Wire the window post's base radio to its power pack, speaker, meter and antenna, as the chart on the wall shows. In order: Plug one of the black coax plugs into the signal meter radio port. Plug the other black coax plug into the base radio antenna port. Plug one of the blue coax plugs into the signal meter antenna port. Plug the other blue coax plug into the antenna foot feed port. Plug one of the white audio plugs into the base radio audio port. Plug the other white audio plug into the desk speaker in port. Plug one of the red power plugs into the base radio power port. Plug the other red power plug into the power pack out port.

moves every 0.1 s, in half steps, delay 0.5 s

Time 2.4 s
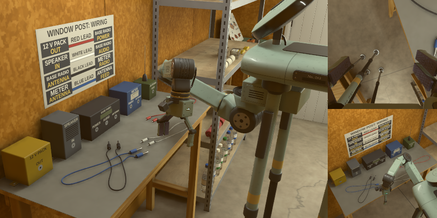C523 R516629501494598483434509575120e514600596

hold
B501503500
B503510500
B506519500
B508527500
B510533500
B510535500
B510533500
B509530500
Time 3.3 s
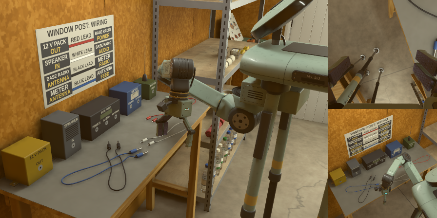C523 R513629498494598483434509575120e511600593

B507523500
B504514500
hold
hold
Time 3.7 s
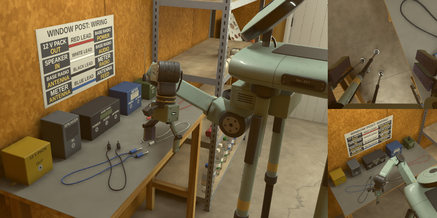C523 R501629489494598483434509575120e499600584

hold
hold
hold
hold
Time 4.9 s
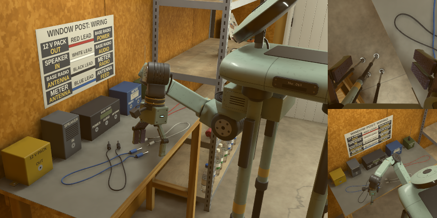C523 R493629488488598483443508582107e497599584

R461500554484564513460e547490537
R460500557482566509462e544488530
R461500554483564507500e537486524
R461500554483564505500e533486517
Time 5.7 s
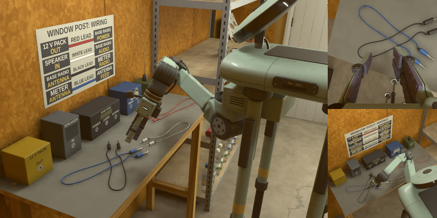C523 R476629511453588491526523594034e517595604

R472514548509562473500e479458457
R476522542512560470500e467466451
R484534530512554471500e461480451
R490544519511548474500
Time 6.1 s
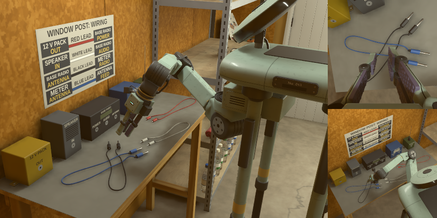C523 R468630523454589507567529568023e521590604

R497540508507532484500
R499530503504516494500
R502516499502506499500
R502506499
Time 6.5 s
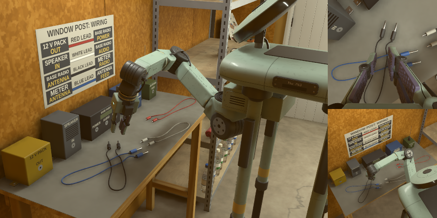C523 R463635532482594528594508533023e515584595

hold
hold
R500504506498500501500
R499510513496500500500
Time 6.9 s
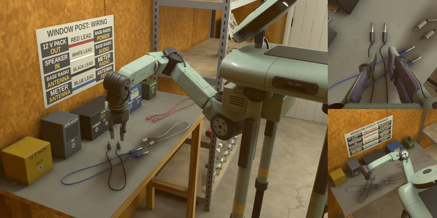C523 R462642533494594534598500518023e511584591

R497516525486500497500
R497524536480500497500
R498532544474500495500
R499538541474500495500
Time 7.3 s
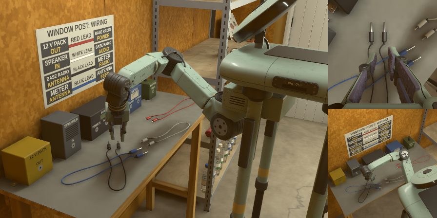C523 R462642533494594533598500518023e511584591

R500542526480500497500
R500546515486500497500
R500536504493500499500
R500522500
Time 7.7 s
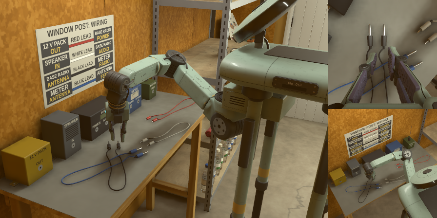C523 R462647540496598520598500518023e517592601

hold
R500502500
hold
hold
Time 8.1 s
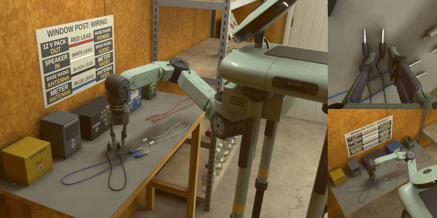C523 R462656544498600509598500518023e520600608

R500502500
R500508500
R500510500
R500510500
R500510500
R500510500e497514503
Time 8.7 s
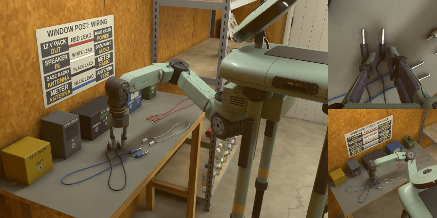C523 R462657544498600509598500518023e520600608

R500508500e497514503
R500500500e502494499
hold
hold
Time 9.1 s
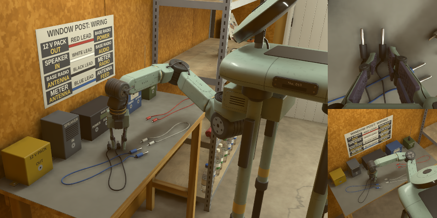C523 R462659544498600509598500518024e520601608

hold
hold
hold
R500500500500500500476
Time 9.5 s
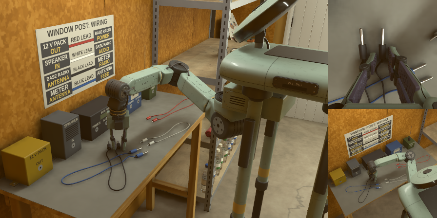C523 R462659544498600509598500518023e520601608

hold
hold
hold
hold
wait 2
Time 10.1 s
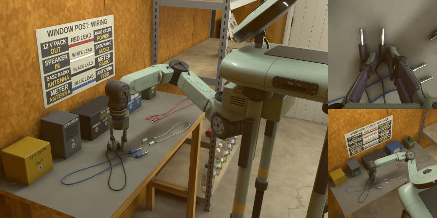C523 R462659544498600509598500518019e520601608

hold
hold
hold
R500486500
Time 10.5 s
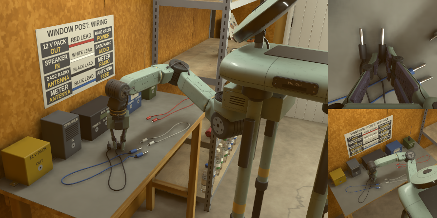C523 R462659544498600509598500518014e520601608

R501468502501500502500
R500440506502492510500
R503422512504484522500
R509424529510480535500
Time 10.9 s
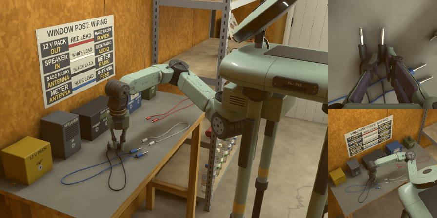C523 R462659544498600509598500518013e520601608

R514442546511478545500e591496544
R517458560515478548500
R521468569518476546500
R525476574525476542500
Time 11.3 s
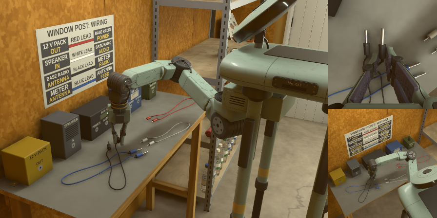C523 R462648545489599510597508523013e525596609

R529480583531476535500
R532484591535478518500
R535486598540480503500
R538490601541484495500
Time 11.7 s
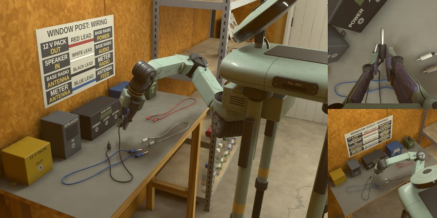C523 R465638557455588516584535541013e546597619

R539492603541486490500
R540494605536488483500
R540496607531488475500
R539498603517486467500
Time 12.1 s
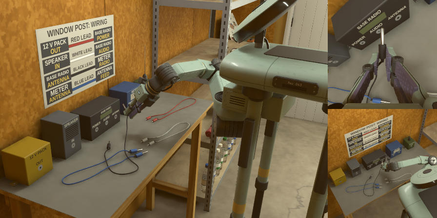C523 R472634576438574527569534564013e572604624

R538502601503484460500
R537510599489480461500
R531520593482476466500
R514544568482476477500
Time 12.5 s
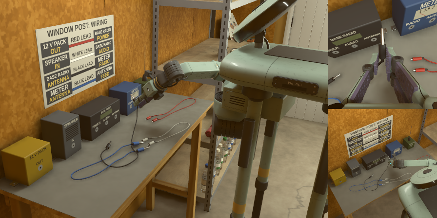C523 R480632599443572540564508577013e590607622

R495564543486476486500e494556513
R483556522492484497500
R479532513
R487512505
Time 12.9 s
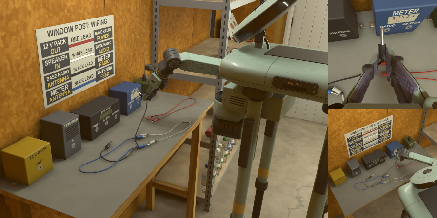C523 R488634620459587528552497585013e597610621

hold
R500500500
hold
hold
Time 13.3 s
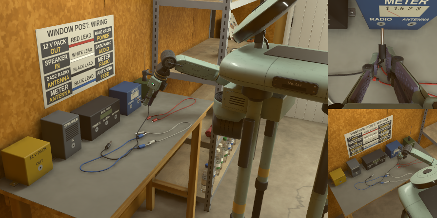C523 R485645626461591517541501591013e595618623

R498500501499500498500
R498502501498500494500
R496504500496500491500
R494506500496500489500
R494508500495500487500
R494508502495502487500
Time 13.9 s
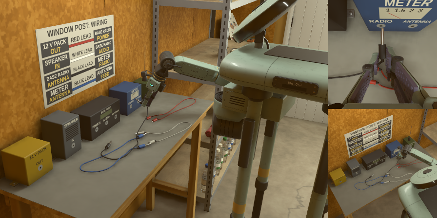C523 R485646627461591517541500591013e594618623

R494508502496502489500
R494508500496500489500
R494508500494500490500
R494506500493502488500
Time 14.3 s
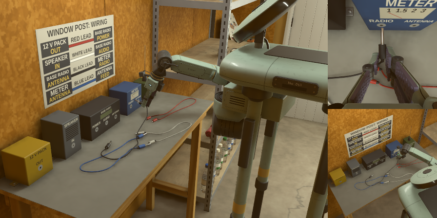C523 R484647627468593515541500591013e589616624

R494506502495502487500
R494508500496500489500
R494508502496500489500
R493506503496502489500
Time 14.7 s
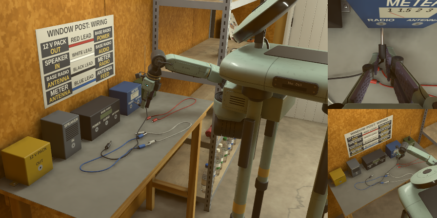C523 R483648627476596511542500591013e584614625

R493506503496502489500
R492506501497500493500
R491502504
R491500504500500500500
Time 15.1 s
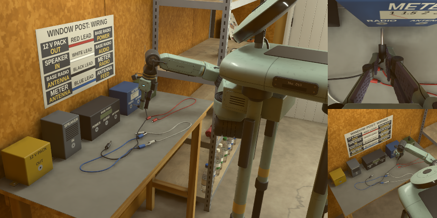C523 R481650627485599507543500590013e578612626

R491500506
R491500506
R489500504
R489500504
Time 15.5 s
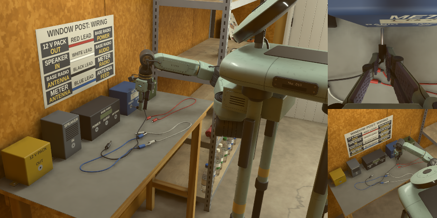C523 R480651628492600504543500590013e573611626

R491500504
R490500506
R488500507
R488500507
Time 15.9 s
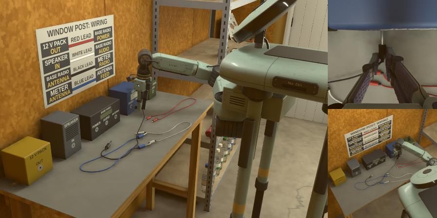C523 R478651629491600504543500590013e571611626

R489500504
R487500505
R486500508
R482500509
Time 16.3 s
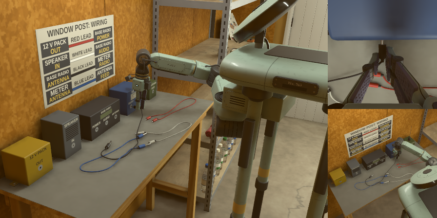C523 R476651630492600504543500590013e569611626

R482500509
R483500507
R485500506
hold
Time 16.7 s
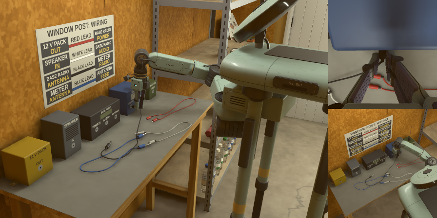C523 R475651630493600504543500590013e567610626

R489500504
hold
hold
R496500501
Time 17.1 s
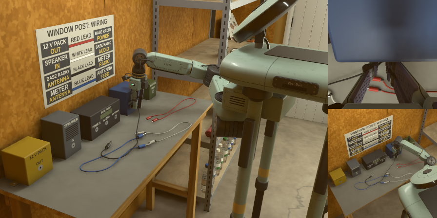C523 R472651631493600504543500590013e565610626

R502500499
hold
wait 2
R502498499
R502498499500500500510
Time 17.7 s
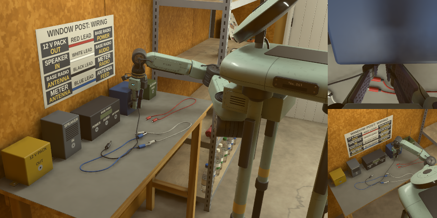C523 R472651631492600504543500590013e566610626

hold
hold
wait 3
R502494499
R507480495
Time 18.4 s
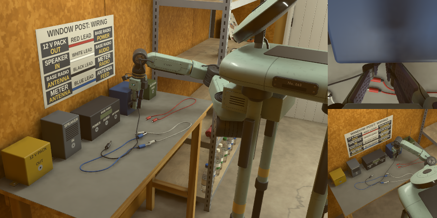C523 R472651631492600504543500590014e566610626

R512456487501504504500
R513434473506510510500
R506432457514516520500
R495450438523520532500
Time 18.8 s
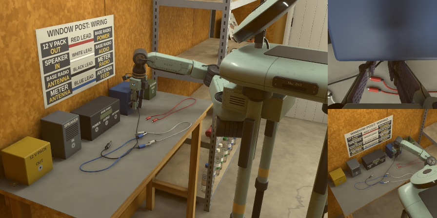C523 R473650631492600504543500590024e566610626

R483472431527522541500e545488493
R478484429528520549500e542502496
R477490432521518554500
R476492428514518557500
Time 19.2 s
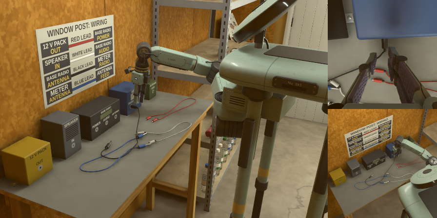C523 R475638625484598511549499587024e572604624

R472494423503516557500
R470494415491514553500
R469498405477512546500
R466500399464512534500
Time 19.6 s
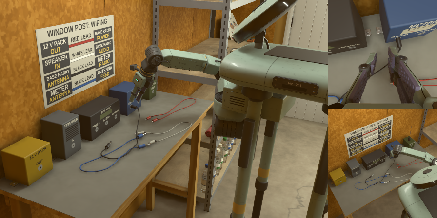C523 R471634610456583534562502578024e580603623

R463504396456512524500
R464504394454512518500
R465506396454514508500
R468508397455518494500
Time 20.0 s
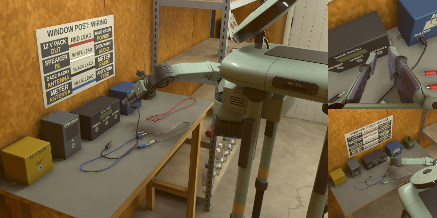C523 R465633592431563536565531570024e578608625

R469510407463524476500
R475510422472528462500
R480510428482530454500
R484510433489534451500
